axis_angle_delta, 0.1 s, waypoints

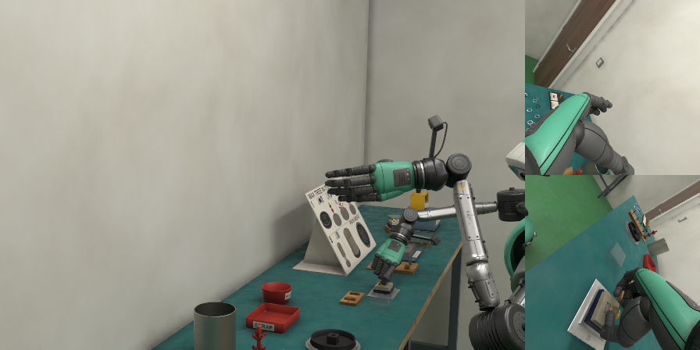R 548 -182 31, 30 8 -95, -11 99 5, 15, tips 17 26 106, 17 68 108, 7 43 74, -10 40 66, -22 39 59. L 440 447 468, 98 -15 -13, -15 -99 2, 96, tips 15 12 123, 21 -106 124, 4 -106 125, -13 -107 122, -28 -104 102. Base. Camera -75 1787 696, 46 -87 -16, -88 -47 1

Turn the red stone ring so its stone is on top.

right position: -0.1 0.3 0.0; rotation: 0.37 -0.93 -0.01 0.8; gripper: 1.6; thumb: 0.0 0.0 0.0; index: 0.0 0.0 0.0; middle: 0.0 0.0 0.0; ring: 0.0 0.0 0.0; little: 0.0 0.0 0.0
left position: 0.0 0.0 0.0
base: 0.0 0.0 0.0
